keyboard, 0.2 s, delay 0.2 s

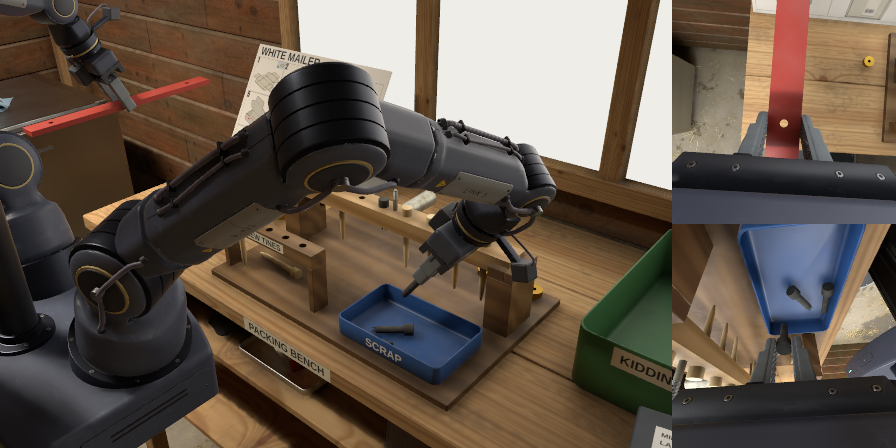R 112 522 795, -41 82 40, -69 0 -72, 16. L -436 398 1247, 29 91 31, 72 0 -69, 36. Base. Camera 1492, -2 48 88, 100 4 0

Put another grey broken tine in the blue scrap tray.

R> f5 z12 L> x12
